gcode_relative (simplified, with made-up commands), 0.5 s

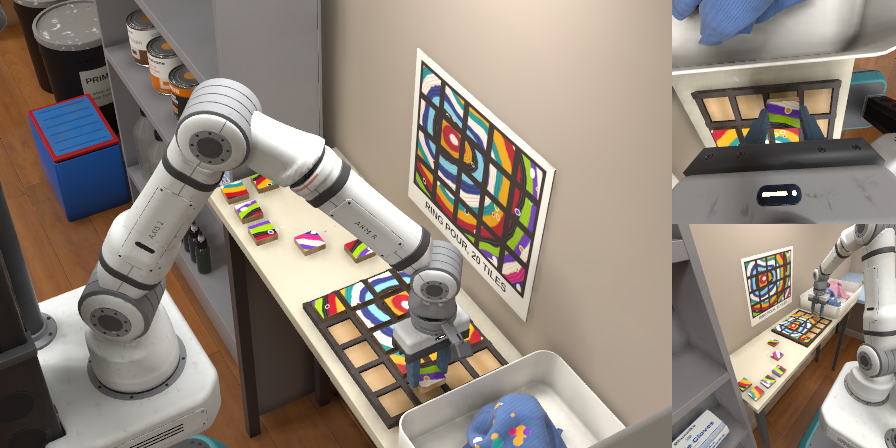R 435 -311 851, 0 -1 -100, -100 2 0, 43. Camera -172 -1079 2057, 37 64 -68, 87 -50 0

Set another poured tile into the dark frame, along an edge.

G91 G1 X0.2 Y-1.7 Z-8.7 A0.3 B0.1 C-0.3 S32.9
